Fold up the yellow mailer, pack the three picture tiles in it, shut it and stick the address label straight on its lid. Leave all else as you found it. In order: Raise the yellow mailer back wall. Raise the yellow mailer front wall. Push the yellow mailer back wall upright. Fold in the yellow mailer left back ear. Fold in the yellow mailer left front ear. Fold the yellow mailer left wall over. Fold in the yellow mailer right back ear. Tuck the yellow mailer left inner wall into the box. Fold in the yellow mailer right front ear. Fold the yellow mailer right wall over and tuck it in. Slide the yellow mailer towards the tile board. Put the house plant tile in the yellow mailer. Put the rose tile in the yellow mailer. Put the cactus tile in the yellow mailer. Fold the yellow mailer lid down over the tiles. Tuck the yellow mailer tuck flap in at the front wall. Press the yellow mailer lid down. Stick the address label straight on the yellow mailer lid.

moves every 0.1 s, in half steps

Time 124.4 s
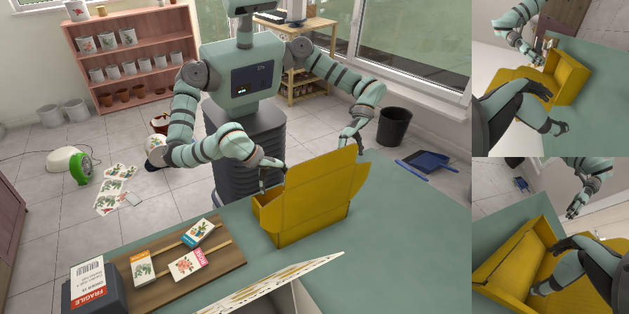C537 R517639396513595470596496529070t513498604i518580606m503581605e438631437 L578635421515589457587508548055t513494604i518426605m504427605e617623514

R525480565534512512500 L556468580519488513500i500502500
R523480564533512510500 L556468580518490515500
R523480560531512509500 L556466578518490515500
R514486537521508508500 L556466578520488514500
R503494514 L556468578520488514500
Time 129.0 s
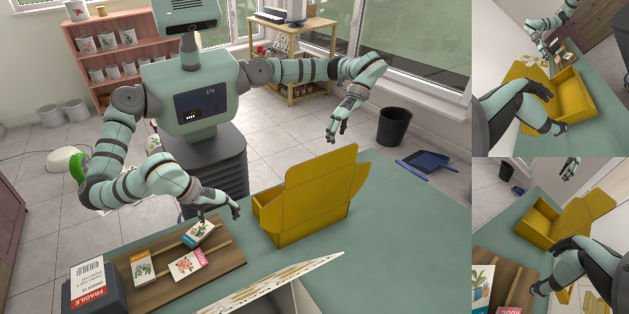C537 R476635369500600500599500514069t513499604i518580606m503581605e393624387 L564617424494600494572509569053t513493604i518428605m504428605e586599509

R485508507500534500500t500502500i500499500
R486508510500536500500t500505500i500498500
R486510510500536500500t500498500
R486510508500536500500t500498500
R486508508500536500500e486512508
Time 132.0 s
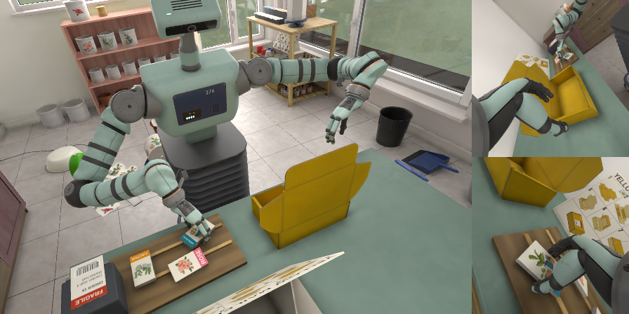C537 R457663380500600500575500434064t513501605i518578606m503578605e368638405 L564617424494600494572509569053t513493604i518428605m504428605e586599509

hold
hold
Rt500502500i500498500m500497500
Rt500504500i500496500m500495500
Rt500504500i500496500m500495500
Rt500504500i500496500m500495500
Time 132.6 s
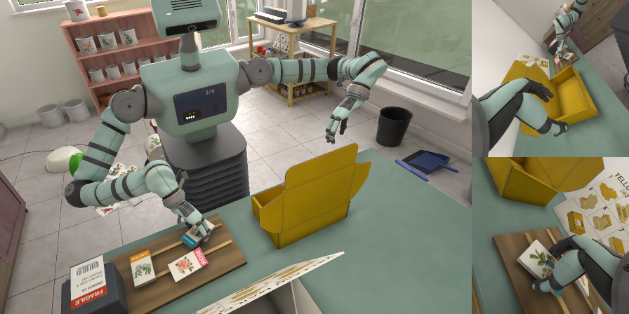C537 R457663380500600500575500434057t513504605i518574606m503574605e368639405 L564617424494600494572509569053t513493604i518428605m504428605e586599509

Rt500504500i500496500m500495500
Rt500504500i500496500m500495500
Rt500504500i500496500m500495500
Rt500499500i500495500m500501500
Rt500501500i500500499m501500500
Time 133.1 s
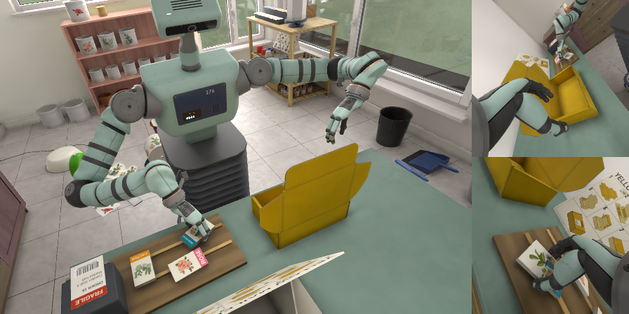C537 R457663380500600500575500434051t513506605i518569606m503570605e368639405 L564617424494600494572509569053t513493604i518428605m504428605e586599509

Rt500513499i500494499m500496499
Rt501526496i499486498m500491498
Rt502533493i499480497m500489498
Rt502531493
Rt503532492i500478496m501487497
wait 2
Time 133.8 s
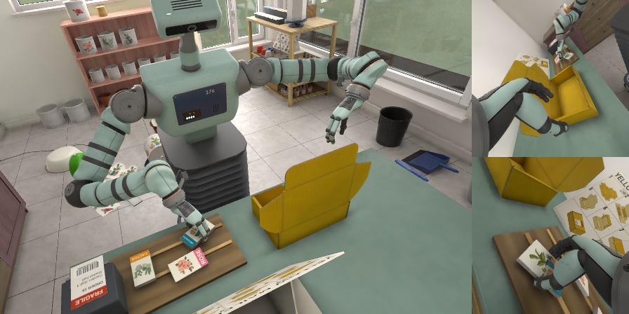C537 R457663380500600500575500434047t513509605i518568605m504569605e368639405 L564617424494600494572509569053t513493604i518428605m504428605e586599509

hold
R499468502
R504440501500502500500
R525434496500510500500
R550442491500520500500e573480452
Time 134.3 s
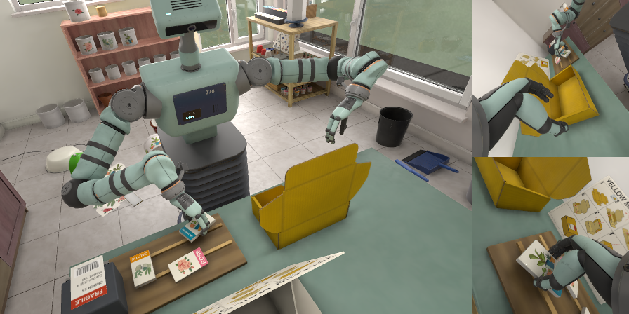C537 R459653379500600500573500432047t513509605i518568605m504569605e372634399 L563617424494600494572509569053t513493604i518428605m504428605e586599509

R572448488500526500500e599482451
R585450488500530500500e613476454
R589458494498528499500
R590466505498524499500
R589478520501518498500
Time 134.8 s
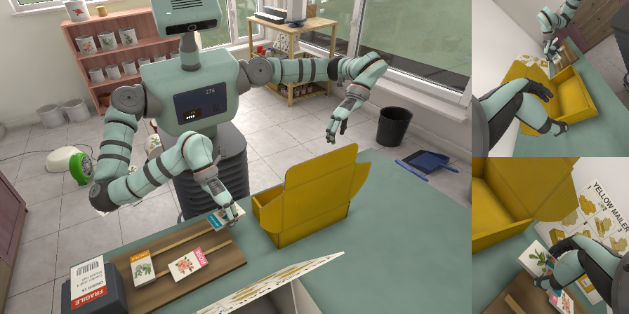C537 R483642377499600500553501415047t513509605i518568605m504569605e402627388 L564617424494600494572509569053t513493604i518428605m504428605e586599509

R590488533501512498500
R590494539499510497500
R589496541499510497500
R589496543499508497500
R589498543501508498500
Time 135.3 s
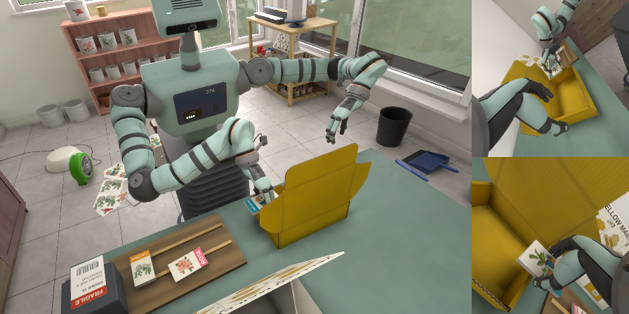C537 R506641385499600500545500411047t513509605i518568605m504569605e429621391 L564617424494600494572509569053t513493604i518428605m504428605e586599509

R584508539501506498500e582480532
R575518534501504498500e568476529
R564528530501502498500e556486529
R553534524
R529524513
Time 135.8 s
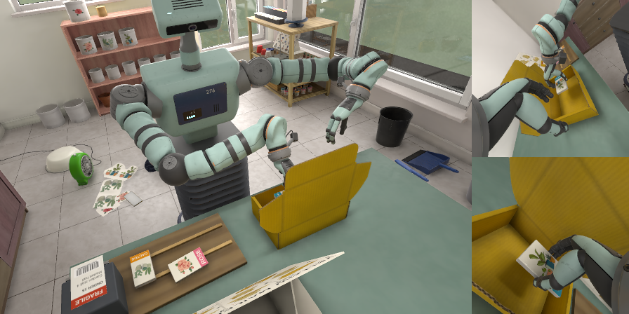C537 R528646395499600500540500409047t513509605i518568605m504569605e448617399 L564617424494600494572509569053t513493604i518428605m504428605e586599509

R507506505
hold
hold
R498532499
R501564496
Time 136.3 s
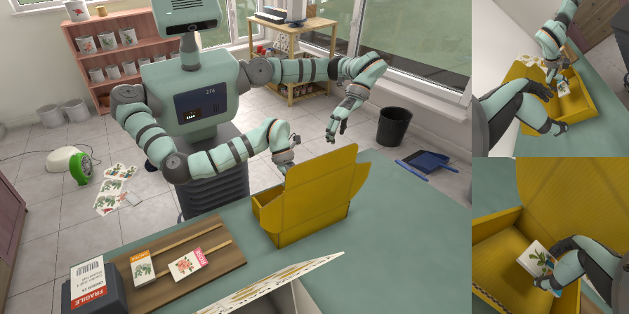C537 R530649396500600500541500409047t513509605i518568605m504569605e448619400 L564617424494600494572509569053t513493604i518428605m504428605e586599509

R499564496
R499552497
R498540499
R497528501t502525495i499484497m500490498
R496514501t501509500i500495500m500497500
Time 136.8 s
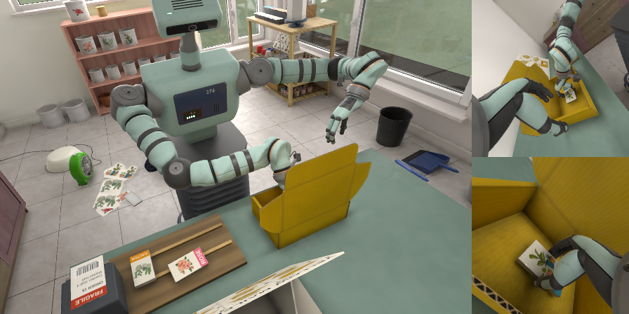C537 R531665394500600500541500409047t513509605i518568605m504569605e447625403 L564617424494600494572509569053t513493604i518428605m504428605e586599509

Rt500499500i500501500m500501500
Rt500499500
Rt500499500i500502500m500502500
Rt500499500i500502500m500503500
Rt500495499i500506500m500507500
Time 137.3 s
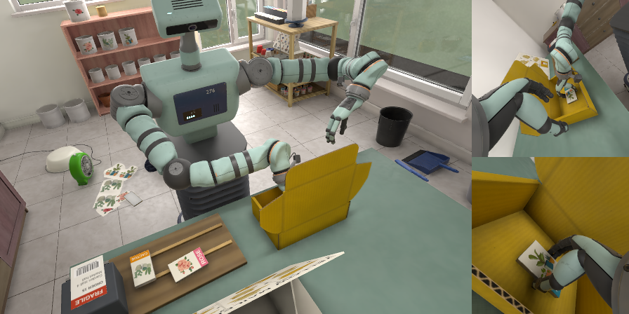C537 R531667394500600500541500409052t513506605i518571605m504571605e447625403 L564617424494600494572509569053t513493604i518428605m504428605e586599509

Rt500492499i500510500m500512500
Rt500494500i500506500m500512500
Rt500498500m499509500
Rm499503500
Rm500498500
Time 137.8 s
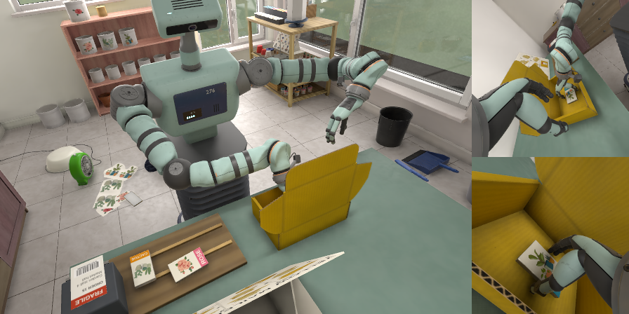C537 R531667394500600500541500409069t513500604i518578605m503584605e447625403 L564617424494600494572509569053t513493604i518428605m504428605e586599509

Rm500496500
hold
hold
R497460503
R495422507e509468488
